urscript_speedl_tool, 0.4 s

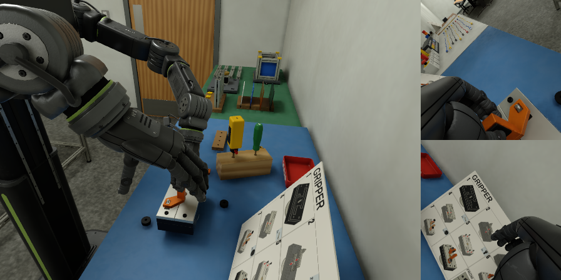R -58 222 247, 0 100 0, 100 0 10, 81, tips 13 -10 103, 18 89 104, 3 90 105, -11 90 102, -24 88 86. L -65 430 488, 0 100 0, 22 0 98, 11, tips 13 -27 104, 19 -51 105, 6 -51 105, -8 -33 50, -18 -33 44. Base. Camera 570, 1 51 86, 100 -3 0

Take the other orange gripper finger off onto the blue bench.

speedl(in_tool([0.000, 0.000, 0.000, 0.00, 0.00, 0.00]), a=5) # right
rq_move(0) # right
set_thumb([0.000, 0.000, 0.000]) # right
set_index([0.000, 0.000, 0.000]) # right
set_middle([0.000, 0.000, 0.000]) # right
set_ring([0.000, 0.000, 0.000]) # right
set_little([0.000, 0.000, 0.000]) # right
speedl(in_tool([0.002, -0.001, -0.054, 0.00, 0.00, 0.00]), a=5) # left
rq_move(255) # left
set_thumb([0.000, 0.000, 0.000]) # left
set_index([0.000, 0.000, 0.000]) # left
set_middle([0.000, 0.000, 0.000]) # left
set_ring([0.000, -0.002, -0.004]) # left
set_little([-0.001, -0.003, -0.001]) # left
set_base([0.000, 0.000, 0.000])
